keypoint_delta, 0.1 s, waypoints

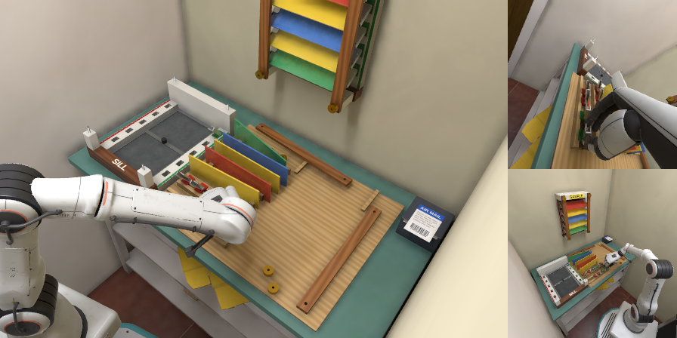R -78 956 693, 15 97 19, -50 -9 86, 18, tips 21 47 177, 34 86 178, 9 87 178, -14 57 93, -30 56 84. Base. Camera 1034, 1 72 70, 100 -2 0

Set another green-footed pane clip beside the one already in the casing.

R500500500491498516509501485t502517496i499492498m499491497r500500496l501501496 B500500500
